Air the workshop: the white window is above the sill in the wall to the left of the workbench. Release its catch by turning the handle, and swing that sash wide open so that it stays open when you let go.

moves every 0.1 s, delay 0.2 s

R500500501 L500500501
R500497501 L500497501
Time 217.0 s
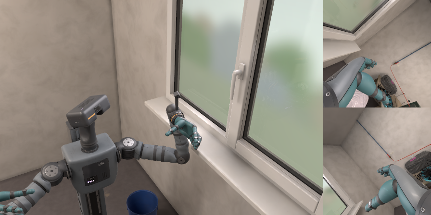C530 R402667400599498514513470405096t515488623i521606624m504606625r487607622l472604602e346740436 L523667480464499407407494536096t515512623i521394624m504394625r487393622l472396602e528732530

R499491502e501491500 L499491501e500492499
R499483502e501483500 L499483502e500484500
R499476502e501477500 L499477502e500478500
R500473501e501474499 L500473502e500474499
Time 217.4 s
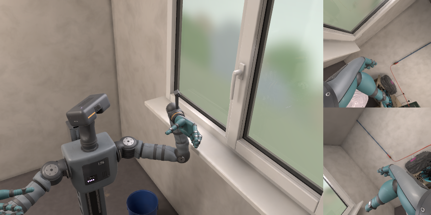C530 R402664400599498514513470405096t515488623i521606624m504606625r487607622l472604602e346738436 L523664480464500407407493536096t515512623i521394624m504394625r487393622l472396602e528730530

R500473501e500474499 L500473501e500474499
R500477501e500478499 L499477501e499479500
R499481501e501482500 L499481501e500482499
R499484501e501484500 L500484502e500485499
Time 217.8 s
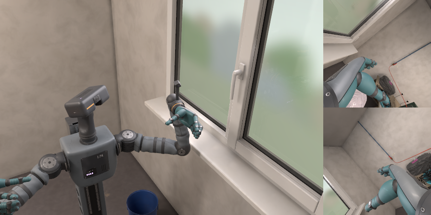C530 R402653400599498515513470406096t515488623i521606624m504606625r487607622l472604602e346727436 L523653480464500407407494536096t515512623i521394624m504394625r487393622l472396602e528719530

R500489502e501490501 L500490502e499491499
R500496502
hold
hold
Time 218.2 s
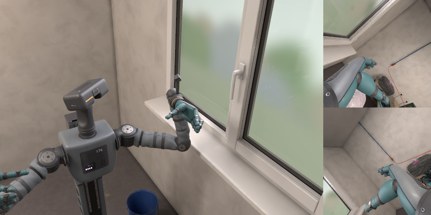C530 R402647400599498514513470405096t515488623i521606624m504606625r487607622l472604602e346720436 L523647480464500407407494536096t515512623i521394624m504394625r487393622l472396602e528712530

hold
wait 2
L500499501500500499500
L501498500500499496500
L502497499500498493500e499499494
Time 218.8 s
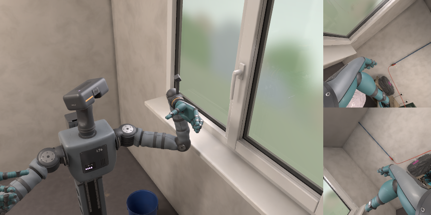C530 R402647400599498515513470405096t515488623i521606624m504606625r487607622l472604602e346720436 L523647480464500407407494536096t515512623i521394624m504394625r487393622l472396602e528712530

L502497499500497491500
L503496498500496488500e499501492
L504496498500494485500e498501489
L505495497500493484500e497500486
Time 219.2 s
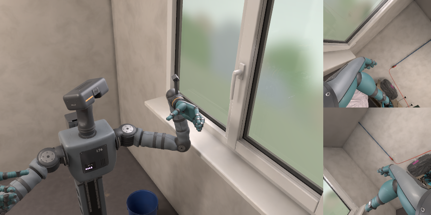C530 R402647400599498514513470405096t515488623i521606624m504606625r487607622l472604602e346720436 L524647479468504405405504532096t515512623i521394624m504394625r487393622l472396602e528712529

L506494497501493482500e497501486
L507494498502491479500e496499485
L508494498503489477500e495499483
L508493498504488477500e495499483
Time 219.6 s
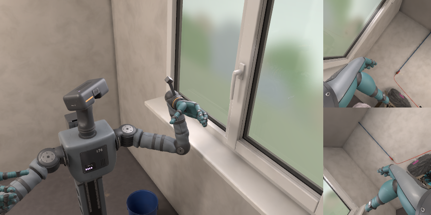C530 R402647400599498514513470405096t515488623i521606624m504606625r487607622l472604602e346720436 L528645477480513403407529523096t515512623i521394624m504394625r487393622l472396602e527712524

L508493499506487476500e494499481
L509493500507485475500e493498481
L510493502508483475500e492499480
L510493504509482475500e491500479
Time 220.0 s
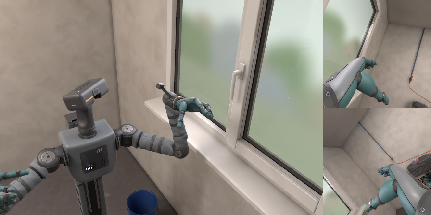C530 R402647400599498514513470405096t515488623i521606624m504606625r487607622l472604602e346720436 L532642476505523403420560510096t515512623i521394624m504394625r487393622l472396602e525711516

L510493506511481476500e490498479
L510494507513480477500e490497481
L509494510514479478500e489497481
L508495513515478480500e489497482
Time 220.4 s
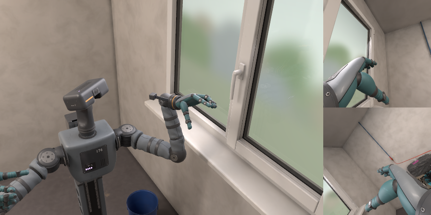C530 R402647400599498514513470405096t515488623i521606624m504606625r487607622l472604602e346720436 L538639478541529414446584502096t515512623i521394624m504394625r487393622l472396602e521710508

L507495515516477482500e488497481
L507496516516477484500e486497481
L505497518517478486500e486497482
L503498520518478488500e487496485
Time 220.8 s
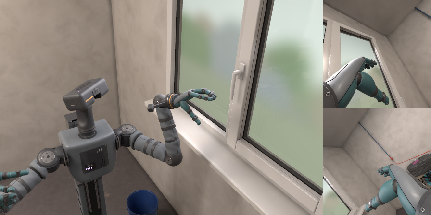C530 R402647400599498514513470405096t515488623i521606624m504606625r487607622l472604602e346720436 L543637484575529441471595509096t515512623i521394624m504394625r487393622l472396602e516707500

L502499521518479490500e487496486
L501501520518480492500e486497486
L499501520518481494500e486497486
L497502520517482496500e487497488
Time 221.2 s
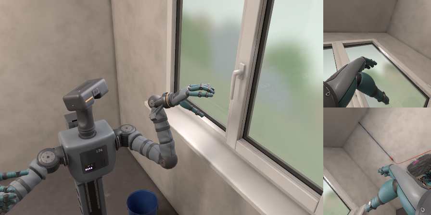C530 R402647400599498515513470405096t515488623i521606624m504606625r487607622l472604602e346720436 L545636493593526476481594528096t515512623i521394624m504394625r487393622l472396602e510705493

L497502520516484497500e489498490
L497502518515486498500e490499491
L496503517513487499500e488498491
L496503515511489500500e490498493
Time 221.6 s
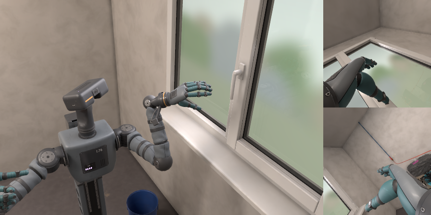C530 R401647400599498514513470405096t515488623i521606624m504606625r487607622l472604602e346720436 L544637502597522507477586546096t515512623i521394624m504394625r487393622l472396602e505703488

L496502513510491501500e492498494
L497502511508493501500e494500495
L498502508506495500500e494501496
L499501506504496500500
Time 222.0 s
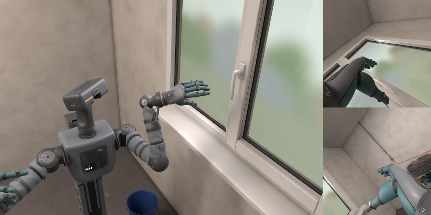C530 R401647400599498515513470405096t515488623i521606624m504606625r487607622l472604602e346720436 L542638509595520525469578555096t515512623i521394624m504394625r487393622l472396602e501701484

L500500504502498501500
L500500503
L500500503500500500500
hold
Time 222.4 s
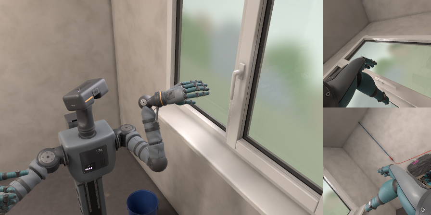C530 R402647400599498514513470405096t515488623i521606624m504606625r487607622l472604602e346720436 L541638510593519531466574558096t515512623i521394624m504394625r487393622l472396602e499701484

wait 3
L501501503
hold
L501500503
hold
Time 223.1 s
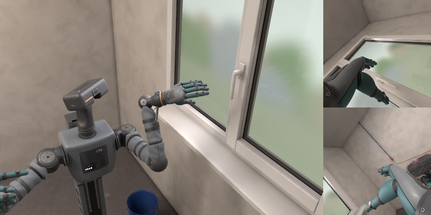C530 R401647400599498514513470405096t515488623i521606624m504606625r487607622l472604602e346720436 L541639511593518531466574558096t515512623i521394624m504394625r487393622l472396602e499701484

hold
L508503504502499501500t500499500i500501500m500501500r500501500l500501500e507504505
L517506506505499503500t500494501i500506501m500507500r500507500l500505503e514505510
L525508507508498505500t500489501i500511501m500512500r500512500l500508504e513506509
L529508508510497506500t500485501i500514501m500512500r500512500
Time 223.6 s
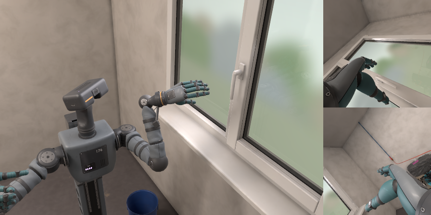C530 R401647400599498514513470405096t515488623i521606624m504606625r487607622l472604602e346720436 L542639511593519532465573559096t515512623i521395624m504394625r487393622l472396602e501701485

L530508509511497506500t500487500i500512500m500512500r500512500l501507503
L529507511512498507500t500488500i500511500m500512500r500512500l501506503
L529506512513497508500t500487500i500511500m500512500r500512500l500510503
L529505512514496508500t500487500i500512500m500512500r500512500l500514502
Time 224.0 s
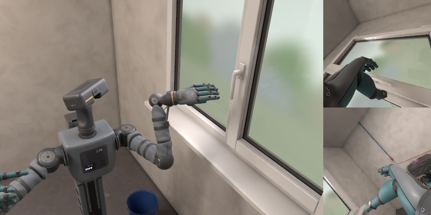C530 R402647400599498514513470405096t515488623i521606624m504606625r487607622l472604602e346720436 L554643514590521538457561567073t515497624i521410626m504408625r488407622l472404607e507702489

L528505512514497508500t500489500i500512500m500512500r500512500l500511500
L526503512514497508500t500498500i500502500m500501500r500506500l500508499
L522502512513497507500t501484497i500508498m500504499r500505500l500506499
L519501511511497506500t500499500i500503500m500504500l500501500
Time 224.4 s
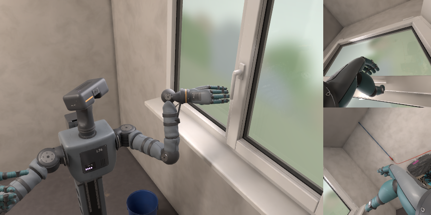C530 R402647400599498515513470405096t515488623i521606624m504606625r487607622l472604602e346720436 L567645519585524547447540575044t515482624i521424626m504423625r488423622l473420610e513700496

L516500509509498505500t500499500m500505500l500503500
L514500509506499503500t500498500i500501500m500501500r500504500l500505500
L511500508503500501500t501481496i500510498m500504499r500505500l500507500
L510500507t500497500i500505500m500505500l500503500
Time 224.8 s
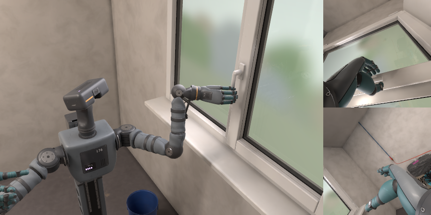C530 R402647400599498515513470405096t515488623i521606624m504606625r487607622l472604602e346720436 L576646524580523555441520578033t515477624i521429625m504428625r488428622l473424609e516697501

L508500506500500500500t499500501r500505500l500505500
L507500505t499508502i500501501m500504501r500505500l500505500
L504500504i500504500m500504500r500505500l500505500
Lt500504500i500505500m500505500r500505500l500505500
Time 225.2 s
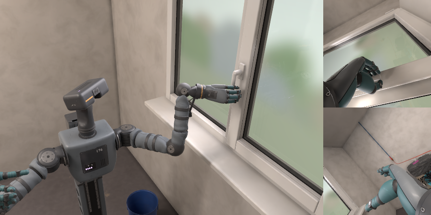C530 R402647400599498515513470405096t515488623i521606624m504606625r487607622l472604602e346720436 L580646526580522556440517578022t515470623i521435625m504432625r488433622l473430609e518697504

Li500505500m500505500r500505500l500505500
Li500504500m500505500r500505500l500505500
Li500505500m500505500r500505500l500506500
Li500505500m500505500r500505500l500506500
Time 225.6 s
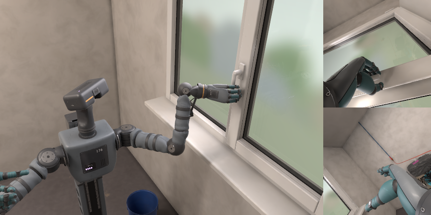C530 R402647400599498514513470405096t515488623i521606624m504606625r487607622l472604602e346720436 L582646527580522556440517578022t515475624i521439625m504438625r488439622l472437609e518697505

Li500505500m500505500r500505500l500506500
Li500505500m500505500r500505500l501500500
L499499502i500505500m500505500
L500499500496500498500t501490499i500504499m500502499l501502499
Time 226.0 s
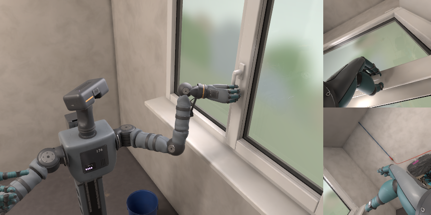C530 R402647400599498514513470405096t515488623i521606624m504606625r487607622l472604602e346720436 L582646527580522556440517578016t515476624i521445625m504444625r488445622l472443610e518697505

L502499496491500495500t502473492i499512494m500506496l500502499
L504499493487500492500t505460483i498520490m501510494l500503499
L504498491485500491500t505462481i498519490m501511495r500504500
L506498486485501491500i499514492m500507497
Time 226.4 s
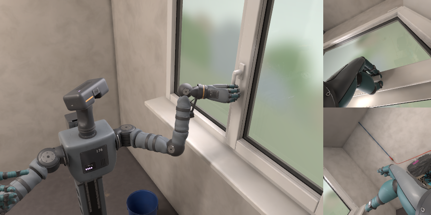C530 R402647400599498515513470405096t515488623i521606624m504606625r487607622l472604602e346720436 L582646526580523555441524577002t515468623i521453624m504449624r488449622l473444609e518698504

L508496481484501490500i499511494m500503499l498504499
L510494477483501489500i499507496
L510492476482501489500i499509495l498505499
L509490476481501489500
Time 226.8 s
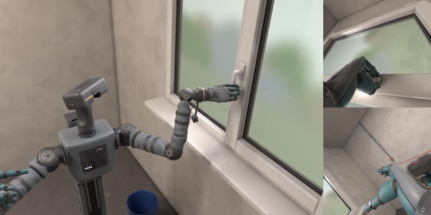C530 R401647401599498515513470406096t515488623i521606624m504606625r487607622l472604602e346720436 L584645524583524551444546569000t511468622i520461620m505458620r488452622l475438610e517703501

L508489477481501489500
L507487478482501489500l498504499e490503488
L506486479482500489500e489498487
L505484481482500489500
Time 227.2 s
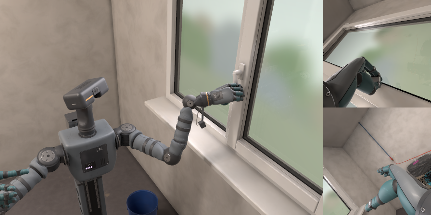C530 R402647401599498514513470406096t515488623i521606624m504606625r487607622l472604602e346720436 L588643517586524544453569555000t511468622i520461621m505457620r488453622l474439609e514706497

L505483481482501489500l499503500
L504481482482501488500
L503480484481500489500
L502479485482500489500e494491495
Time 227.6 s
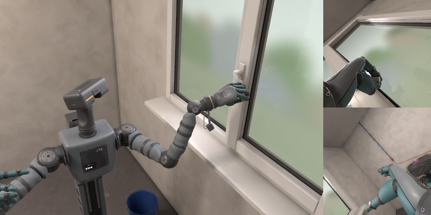C530 R402647401599498514513470406096t515488623i521606624m504606625r487607622l472604602e346720436 L591639512590521539464586536000t511468622i520461621m505457621r488453622l474439609e511706493

L501478486482500489500e499490500
L500477488482500489500e496487498
L498476490482501488500
L497476491482501488500
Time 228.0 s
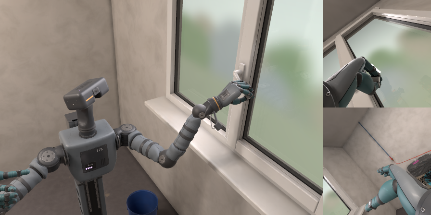C530 R402647401599498515513470406096t515488623i521606624m504606625r487607622l472604602e346720436 L594633507592518535477596513000t510467622i520461621m505457621r488453622l473439609e509704492

L497475493482501488500
L496474494483500489500t510463482
L495475496483500489500
L494476497484500489500
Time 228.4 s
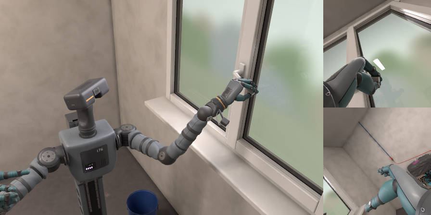C530 R402647400599498514513470405096t515488623i521606624m504606625r487607622l472604602e346720436 L595626505594512531491599489000t510467622i520461621m505457621r488453622l473438610e510699493

L493478498487500491500l500504499
L488486496i499509494
L483493492499498498500l500504499
L477495487505497503500l500504499
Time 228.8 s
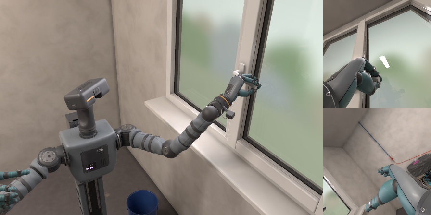C530 R402647400599498514513470405096t515488623i521606624m504606625r487607622l472604602e346720436 L596619504595506529503595469000t509467622i520461621m505456621r488453622l473438610e512693497

L474495483511496506500l500503499
L470494479512495507500t509466483i499511493
L468492477511495507500t508467484i499512493l500501500e487494488
L466491473507494504500e488493491
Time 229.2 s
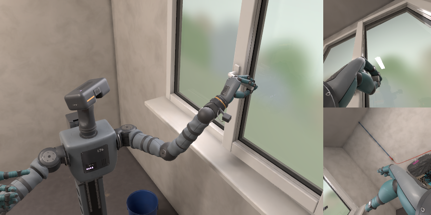C530 R402647400599498514513470405096t515488623i521606624m504606625r487607622l472604602e346720436 L590619499594508534500597477000t510464621i520459621m505455621r488453622l473440609e509695493

L466492472502494501500
L468492473500495500500t509466483i499512493
L472494476500495500500t507472488i499510494
L477494481500495499500t502489496i500504498m500501499
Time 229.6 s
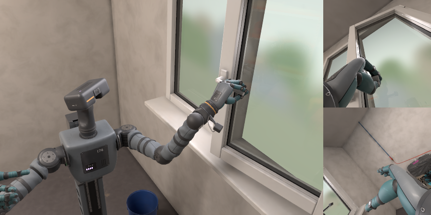C530 R402647400599498515513470405096t515488623i521606624m504606625r487607622l472604602e346720436 L579620488590511542494599487000t511464621i520458621m505455621r488453622l472441609e504695488

L481494485500496500500t499500500i499500500m500499500l500499500
L486494491t499501500i500499500r500498500l500498500
L490496496499499500500t500500499i500497500m500497500r500497500l500497500
L494498500t500498499i500496500m500497500r500497500l500497500
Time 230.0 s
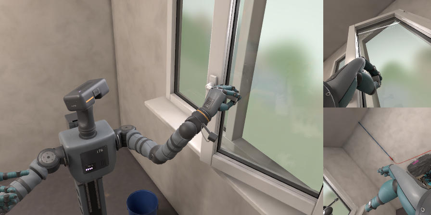C530 R402647400599498514513470405096t515488623i521606624m504606625r487607622l472604602e346720436 L570619478587510548496599487000t511467622i520458621m505455621r488453622l472441609e500691486

L498500502500500501500t501499499i500492501m501493501r500494500l500495500
R500500501 Lt502506501i500481503m500485502r500483501l500490500
L501501502500500501500t504514501i501478503m500481503r500480501l500487501
Lt504517502i501477503m499479503r500479500l500488500
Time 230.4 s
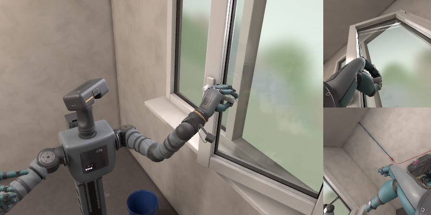C530 R402647400599498515513470405096t515488623i521606624m504606625r487607622l472604602e346720436 L567618476586509549497599487005t511473622i520454621m506451621r488449622l472437609e498689486

Lt503511501m499486502r500488499
Lt501501501i500492501m499492501
Lt500495500m499497500
Lt499493500
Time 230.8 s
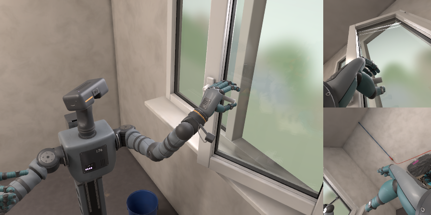C530 R401647400599498515513470405096t515488623i521606624m504606625r487607622l472604602e346720436 L567618476586510550496599487045t515488624i521428625m505428625r488426622l472423609e498688486

L501501502i500499500
hold
hold
hold
